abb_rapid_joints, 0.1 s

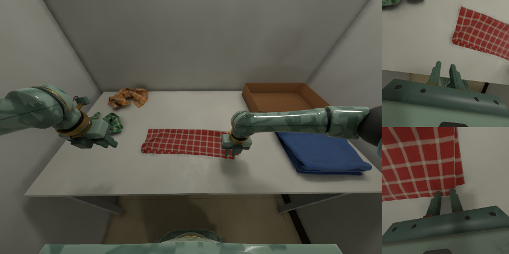R joints 91 39 -111 104 100 -78 92, 448 -182 28, 0 0 -100, -2 -100 0, 22. L joints 90 74 -84 133 108 -96 89, 397 281 183, 20 -9 -98, -2 -100 9, 22. Torso joints 321. Base. Head 0 49. Camera 151 0 554, 66 0 -75, 0 -100 0
T_ROB_R: MoveAbsJ [90.5,38.8,-111.3,103.6,99.8,-78.3,91.8], vmax, fine, tool0;
T_ROB_R: g_MoveTo 21.9;
T_ROB_L: MoveAbsJ [89.8,73.6,-84.2,133.2,108.5,-95.8,88.8], vmax, fine, tool0;
T_ROB_L: g_MoveTo 21.9;
Set_torso [320.6];
Set_base [0.0,0.0,0.0];
Set_head [-0.1,48.7];

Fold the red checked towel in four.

T_ROB_R: MoveAbsJ [89.4,38.2,-111.7,103.6,98.6,-77.9,92.7], vmax, fine, tool0;
Set_base [-0.1,-0.1,0.0];
